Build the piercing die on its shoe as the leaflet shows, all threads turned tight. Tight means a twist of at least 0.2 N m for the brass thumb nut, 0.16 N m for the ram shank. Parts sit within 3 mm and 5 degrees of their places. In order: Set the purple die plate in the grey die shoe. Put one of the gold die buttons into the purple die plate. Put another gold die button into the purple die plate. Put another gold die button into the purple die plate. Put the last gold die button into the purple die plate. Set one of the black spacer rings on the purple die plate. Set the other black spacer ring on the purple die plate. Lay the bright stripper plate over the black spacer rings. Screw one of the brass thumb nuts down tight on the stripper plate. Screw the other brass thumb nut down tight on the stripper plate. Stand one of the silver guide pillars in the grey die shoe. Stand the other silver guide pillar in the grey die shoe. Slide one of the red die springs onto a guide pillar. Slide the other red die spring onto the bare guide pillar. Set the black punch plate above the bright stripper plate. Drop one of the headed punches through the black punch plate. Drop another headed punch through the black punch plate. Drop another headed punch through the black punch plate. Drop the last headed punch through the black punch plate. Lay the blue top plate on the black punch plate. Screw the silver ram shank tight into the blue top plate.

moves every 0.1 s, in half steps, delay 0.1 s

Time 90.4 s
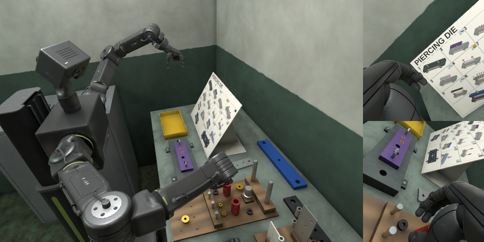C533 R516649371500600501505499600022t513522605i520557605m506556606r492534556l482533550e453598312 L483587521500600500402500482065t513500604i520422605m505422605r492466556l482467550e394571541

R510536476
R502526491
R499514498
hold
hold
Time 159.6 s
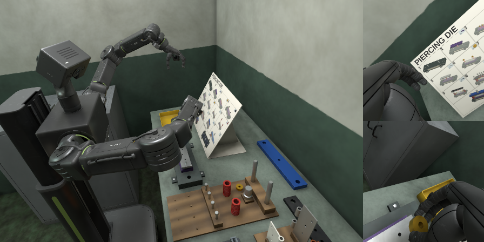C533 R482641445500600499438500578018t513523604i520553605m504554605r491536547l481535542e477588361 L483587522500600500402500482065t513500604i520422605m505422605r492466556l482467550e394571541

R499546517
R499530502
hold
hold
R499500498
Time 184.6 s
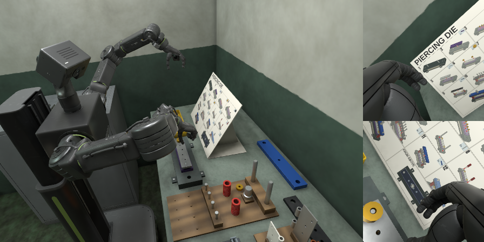C533 R496646433503600497583499555036t512515605i520563606m506564605r492534554l481534549e472578349 L483587521500600500402500482065t513500604i520422605m505422605r492466556l482467550e394571541

R593496393493462491500e468518399
R595496393493460491500e466514414
R595496393492460492500e469518426
R594494391492462492500e472524437
R594494391492462492500e479532448
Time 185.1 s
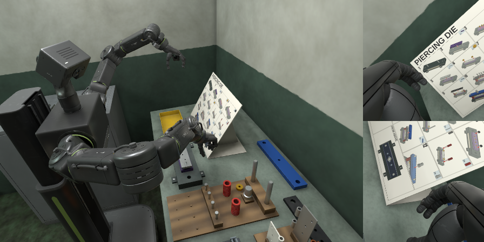C533 R516645411510599494565498576036t512515605i520563606m506564605r492534555l482533550e465582331 L483587521500600500402500482065t513500604i520422605m505422605r492466556l482467550e394571541

R594496391493462490500e486542458
R595496393493460490500e491546467
R591498396493462490500e501548483
R577504410493466491500
R555516437494476493500
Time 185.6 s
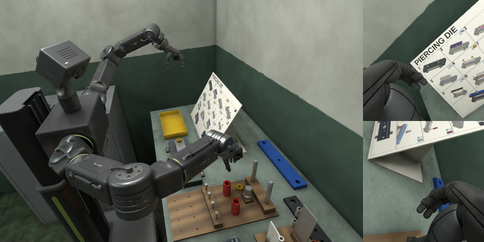C533 R536645390517598493542499591036t512515605i520563606m506564605r492534555l482533550e463591324 L483587521500600500402500482065t513500604i520422605m505422605r492466556l482467550e394571541

R531522462497486497500
R514518482
hold
R499504498499498498500
hold
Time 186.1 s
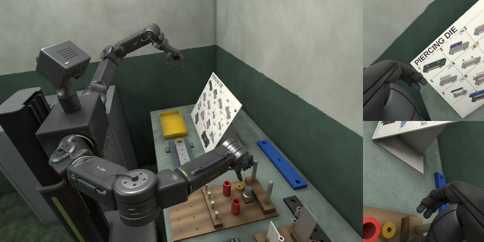C533 R540648385519598493537500593036t512515605i520563606m506564605r492534555l482533550e464594325 L483587521500600500402500482065t513500604i520422605m505422605r492466556l482467550e394571541

hold
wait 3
R496496501
R494496502
hold
hold
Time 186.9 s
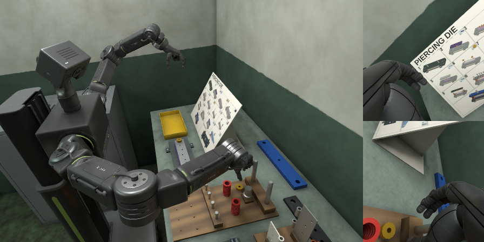C533 R540648385520598493536500593036t512515605i520563606m506564605r492534555l482533550e464594325 L483587521500600500402500482065t513500604i520422605m505422605r492466556l482467550e394571541

hold
R498520501
R498542501
R498570501500502500500
R498584501e514530513
R498580501
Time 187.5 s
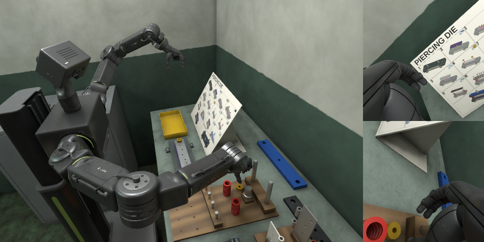C533 R540655385519598493537500593036t512515605i520563606m506564605r492534555l482533550e465598325 L483587521500600500402500482065t513500604i520422605m505422605r492466556l482467550e394571541

R498566501
R498542501
R498522501t500504500i500496500m500497500
R498510499498500501500t500506500i500494500m500495500
Rm500495500
